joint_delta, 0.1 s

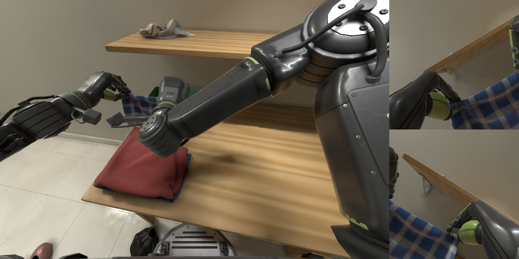R joints 122 -1 -109 115 -144 103 -53, 481 75 244, 77 3 -64, 64 -11 76, 0, tips 12 46 124, 21 47 125, 3 56 126, -12 47 122, -28 49 109. L joints 49 77 -38 131 27 -37 67, 510 239 242, 70 -29 -65, -65 11 -75, 0, tips 14 -36 125, 20 -50 125, 5 -53 124, -12 -47 121, -28 -49 109. Torso joints 264. Base. Head 0 46. Camera 101 2 474, 70 0 -72, 0 -100 0

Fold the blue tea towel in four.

R500500500499500500500500t507528486i497484493m501490495r500501500l500500500 L500500500499500501499500t505469486i500517493m500504498r500500500l500499500 B500500500
